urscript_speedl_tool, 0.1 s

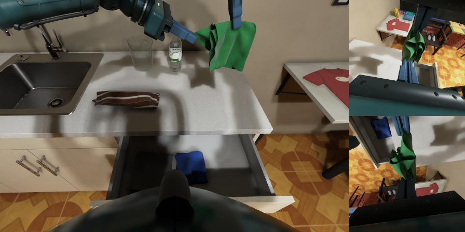R 148 144 436, 32 95 3, -10 0 99, 3. L 44 183 443, 85 51 10, 8 5 -100, 2. Base. Head 0 48. Camera 1403, 0 74 67, 100 0 0

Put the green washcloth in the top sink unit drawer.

speedl(in_tool([0.000, 0.000, 0.000, 0.00, 0.00, 0.00]), a=5) # right
rq_move(247) # right
speedl(in_tool([0.000, 0.000, 0.000, 0.00, 0.00, 0.00]), a=5) # left
rq_move(248) # left
set_base([0.000, 0.000, 0.00])
set_head([0.00, 0.00])
